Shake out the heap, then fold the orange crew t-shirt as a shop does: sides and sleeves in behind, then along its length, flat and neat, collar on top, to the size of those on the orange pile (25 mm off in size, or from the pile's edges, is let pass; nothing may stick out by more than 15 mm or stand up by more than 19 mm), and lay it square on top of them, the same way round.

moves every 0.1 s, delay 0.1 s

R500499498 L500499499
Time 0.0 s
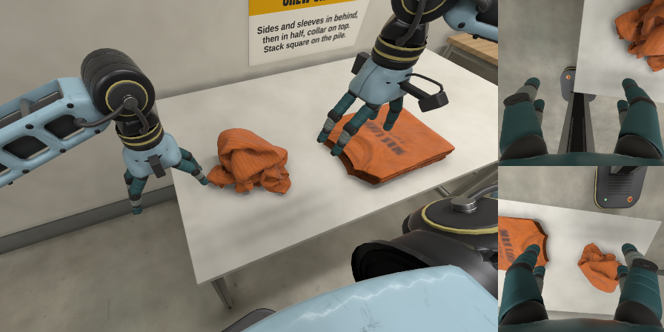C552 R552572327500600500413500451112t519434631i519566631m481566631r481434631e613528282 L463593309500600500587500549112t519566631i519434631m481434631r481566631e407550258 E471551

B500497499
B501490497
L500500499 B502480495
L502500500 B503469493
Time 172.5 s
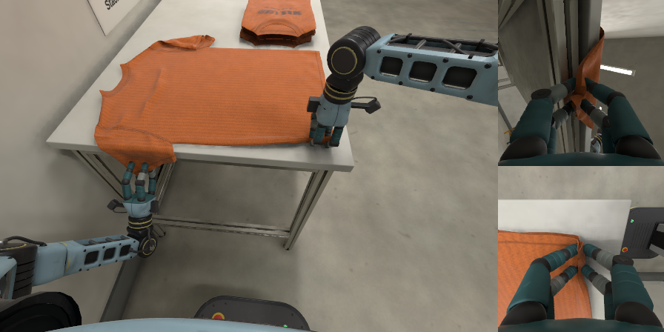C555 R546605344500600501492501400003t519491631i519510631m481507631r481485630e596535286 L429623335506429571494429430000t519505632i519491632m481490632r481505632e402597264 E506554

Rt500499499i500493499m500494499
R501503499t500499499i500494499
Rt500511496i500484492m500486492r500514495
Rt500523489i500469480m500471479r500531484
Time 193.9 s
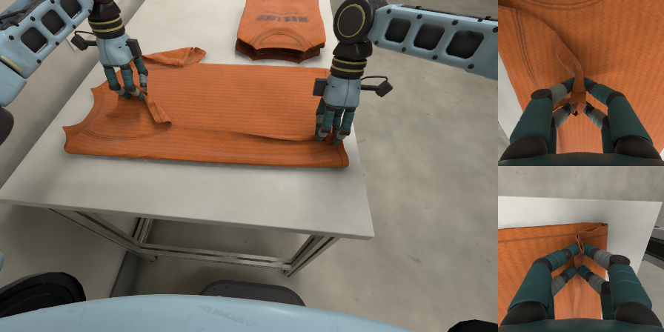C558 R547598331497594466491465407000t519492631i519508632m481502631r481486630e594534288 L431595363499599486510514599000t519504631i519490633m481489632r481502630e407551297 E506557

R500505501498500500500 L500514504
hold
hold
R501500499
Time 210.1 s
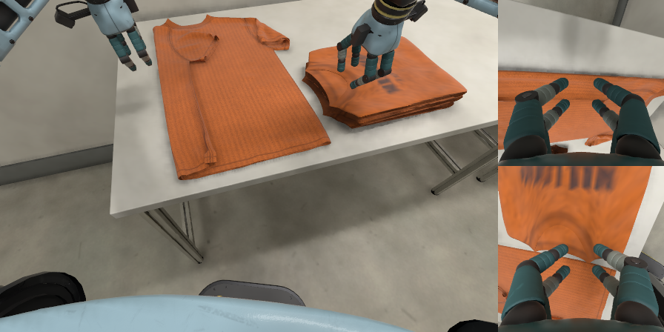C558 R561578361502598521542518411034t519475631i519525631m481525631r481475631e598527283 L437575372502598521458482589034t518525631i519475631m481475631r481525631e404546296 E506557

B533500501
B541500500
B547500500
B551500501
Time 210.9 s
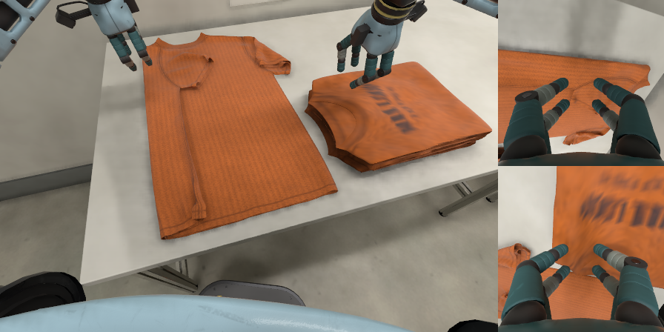C558 R561578361502598520542518411034t519475631i519525631m481525631r481475631e598527283 L437575373502598520458482589034t518525631i519475631m481475631r481525631e404546296 E506557

B542500500
B534500500
B525500501
B515500501
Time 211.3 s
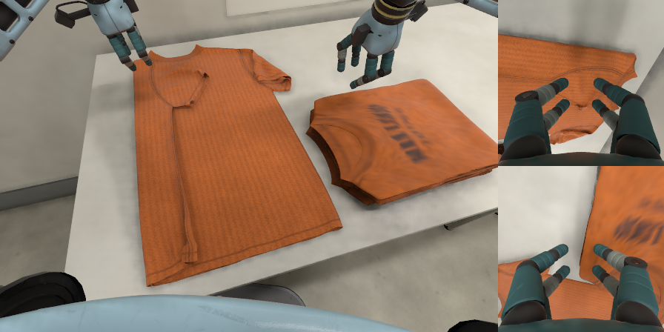C558 R561578361502598520542518411034t519475631i519525631m481525631r481475631e599527282 L437575372502598520458482589034t518525631i519475631m481475631r481525631e404546295 E506557

hold
hold
hold
hold
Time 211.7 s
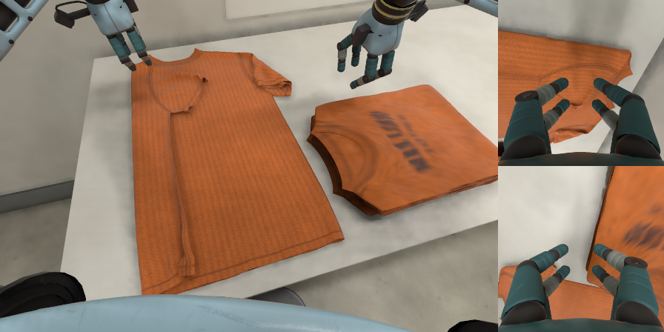C558 R561578361502598520542518411034t519475631i519525631m481525631r481475631e599527282 L437575372502598521458482589034t518525631i519475631m481475631r481525631e404546295 E506557

hold
R500499500 L500499500
R500492498e499494501 L500492498e501494501
R500483498e499485501 L500483498e501485501
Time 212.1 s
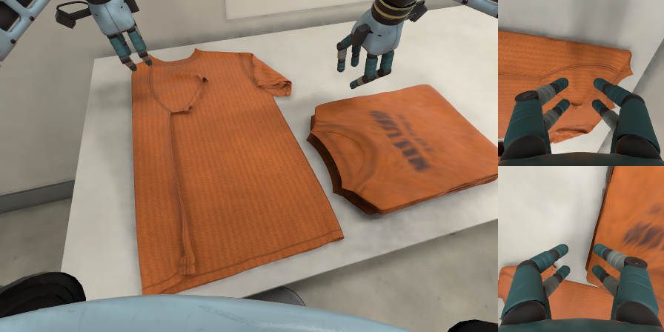C558 R561578361502598520542518411034t519475631i519525631m481525631r481475631e598527283 L437575373502598520458482589034t518525631i519475631m481475631r481525631e404546295 E506557

R501475498e499476501 L500474498e502476501
R501470499e498472501 L500469499e502471502
R501468499e498472501 L501468499e503470502
R500470499e498473502 L501471499e502472502
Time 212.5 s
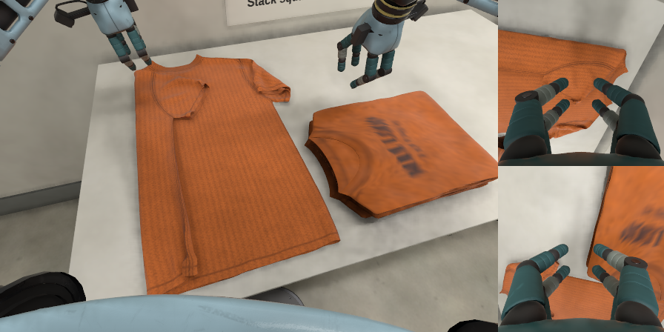C558 R561577361502598520542518411034t519475631i519525631m481525631r481475631e599527283 L437575372502598521458482589034t518525631i519475631m481475631r481525631e404546296 E506557

R500478499e499477502 L500478499e501476501
R500488499 L500487499
hold
hold
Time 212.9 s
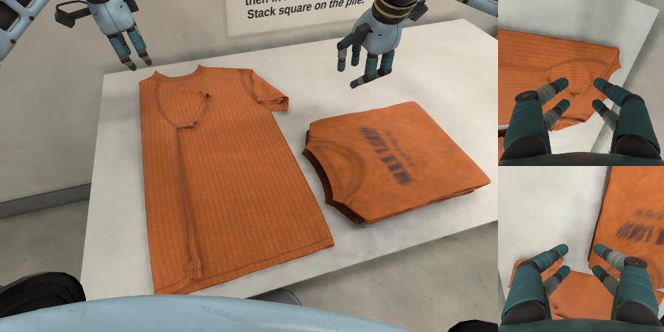C558 R561578361502598520542518411034t519475631i519525631m481525631r481475631e599527283 L437575373502598521458482589034t518525631i519475631m481475631r481525631e404546296 E506557

hold
E502501
E513506
E524512
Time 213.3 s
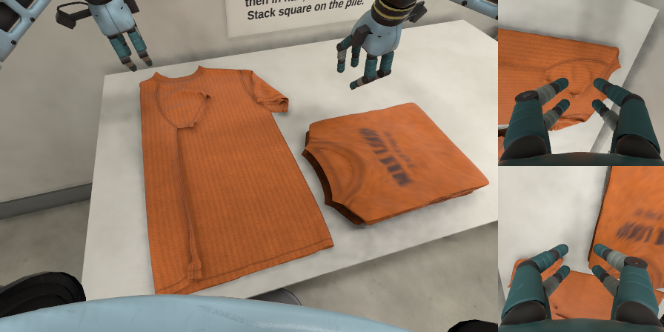C558 R562578361502598520542518411034t519475631i519525631m481525631r481475631e599527283 L437576373502598520458482589034t518525631i519475631m481475631r481525631e404546296 E506557

E526513
hold
hold
hold
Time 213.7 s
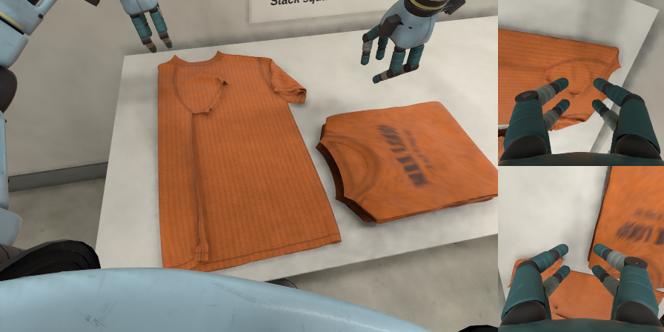C561 R573577356504598520534518408034t519475631i519525631m481525631r481475631e603527275 L450575379504598520467482593034t518525631i519475631m481475631r481525631e411545305 E511560

hold
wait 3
R498501492500503501500t500497500i500503500m500503500r500497500 L507502499500498499500t500504500i500496500m500496500r500504500
R495503485499507501500 L514506500501495498500
R492505476499512502500 L525511501501492496500m500497500
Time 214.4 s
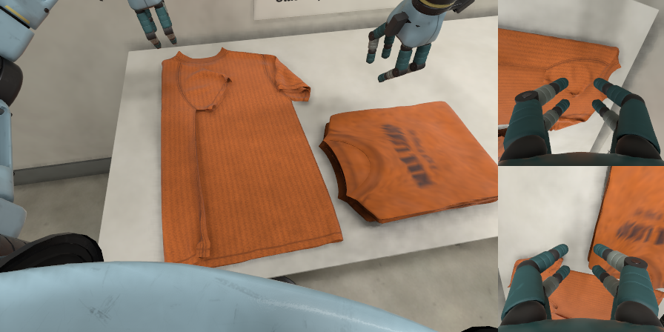C561 R574577355504598520532518407035t519474631i519526631m481526631r481474631e604526273 L452575379504598520467482593036t518526631i519474631m481474631r481526631e412545306 E512560

R490508469498516503500 L533515502502489494500
R489509465498518504500 L537517503502487493500
R488510463497519505500e512498486 L538517503502486493500
R488511463497520505500 L538517503502486493500
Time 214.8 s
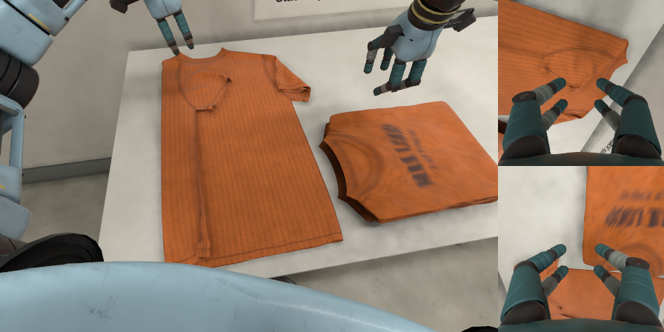C561 R571580346504598518517517403040t519472631i519528631m481528631r481472631e608526270 L461579381507597522456483588042t518529631i519471631m481471631r481529631e415548308 E512560

R488511464497520505500 L537517503502487493500
R488512464497520504500 L536516503502487493500
R488511465497520504500 L535515503502487493500
R489512466497520504500 L534515503502486493500
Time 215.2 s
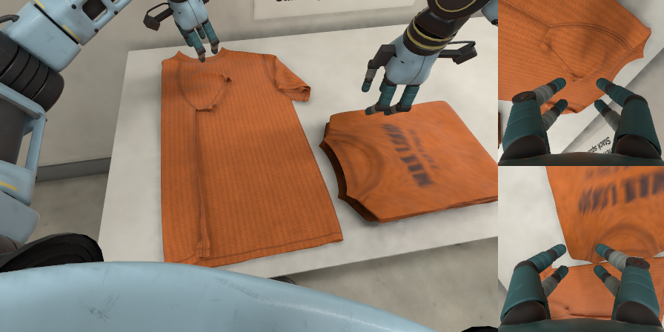C561 R567583334503599515494515401040t519472631i519528631m481528631r481472631e612526265 L474585382510596525442485580042t518529631i519471631m481471631r481529631e421551311 E512560

R489512466497520505500 L533515503502486493500
R489513467497519505500 L532514503502486493500e518507504
R490513468497519505500 L531514503503487493500e517506504
R490513469497520504500 L529512504503487493500e516505503
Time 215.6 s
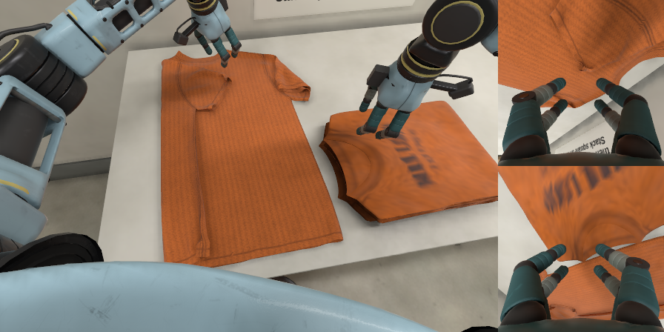C561 R564587323501599512471512405040t519472631i519528631m481528631r481472631e615527261 L485590384513595529428489569042t518529631i519471631m481471631r481529631e427554312 E512560

R490513469497520504500e505501492 L527512504502486493500
R490513470497520503500 L526511504501487492500
R490513471497520502500 L526511504500487492500
R491513471497520501500 L524511504500488491500
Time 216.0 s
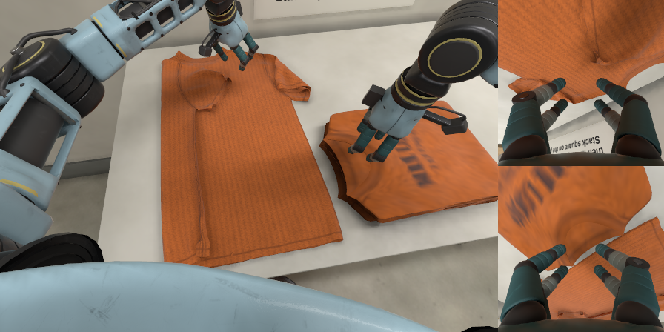C561 R560592313499600509449508414040t519472631i519528631m481528631r481472631e618528258 L495594386516593533418494557042t518529631i519471631m481471631r481529631e433555314 E512560

R491513472498520501500 L524510504499488491500
R491514472498520501500 L523510504499488491500
R491515473498519501500 L523509504499488492500
R491515473497519501500 L522509504499488492500
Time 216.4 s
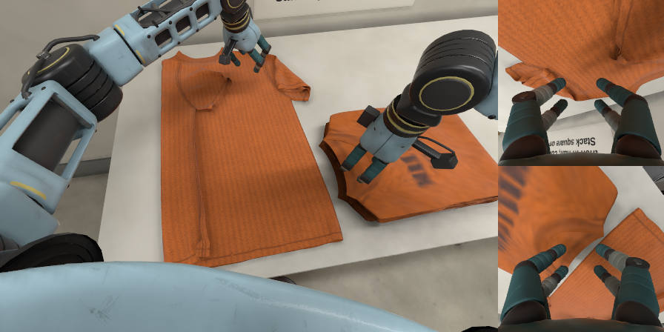C561 R558596304500600507431505428040t519472631i519528631m481528631r481472631e619529256 L503598388520592534411503545042t518529631i519471631m481471631r481529631e439558314 E512560

R491515474497520501500e500501501 L522509504499488492500
R492515474497520501500 L521509504499487491500
R492516475498520501500 L519509504499487491500
R492516475498520501500 L518508504500487491500
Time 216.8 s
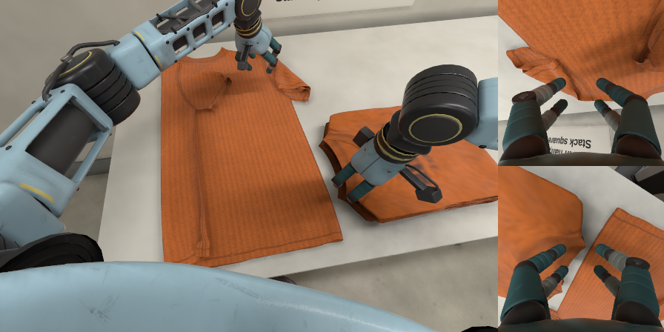C561 R555602296501600505416503445040t519472631i519528631m481528631r481472631e619529256 L511601389523590536406512531042t518529631i519471631m481471631r481529631e445559314 E512560

R492516476498520501500 L518507503500488492500
R492517476497520501500 L517506503499488492500
R493518478497519501500 L516506503499488492500
R494518480497517501500 L513505503499490493500
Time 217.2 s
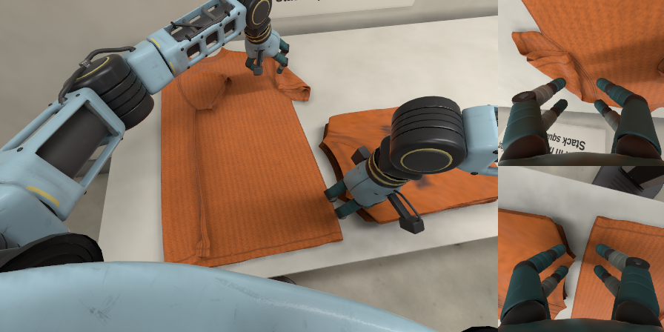C561 R553606288501600503406502466040t519472631i519528631m481528631r481472630e619531257 L517604391527588539404521517042t518529631i519471631m481471631r481529631e450561314 E512560

R496518483497513502500 L510504502500492494500
R497516488496508502500r500498503 L507502501
Rr500496505
hold
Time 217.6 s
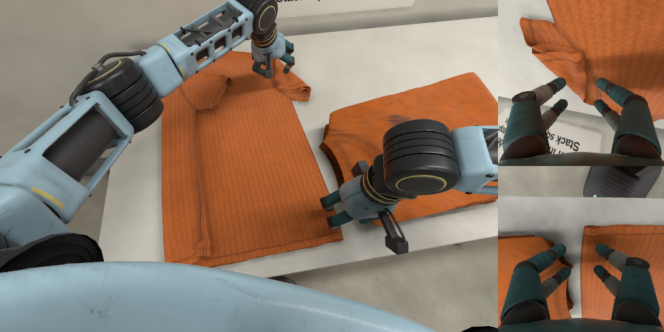C561 R551609283502600503402502482040t519472631i519528631m481528631r481479627e619532258 L521606392529587541404528507042t518529631i519471631m481471631r481529631e454562314 E512560

R501504500r500490505
Rr500494502
Rr500497500
hold
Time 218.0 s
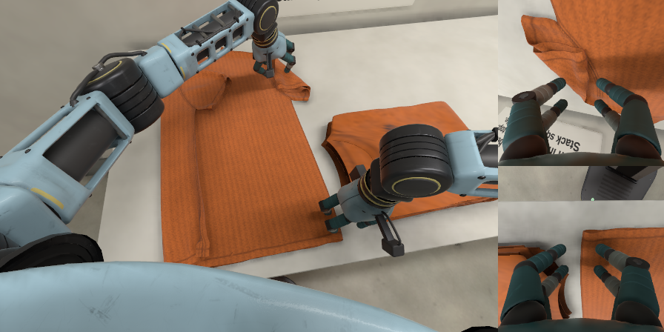C561 R551612282500600500401500483040t519472631i519528631m481528631r481472633e619533258 L521606392529587541404529507042t518529631i519471631m481471631r481529631e453562313 E512560

hold
R499501500 L498500499
hold
Rr500498499
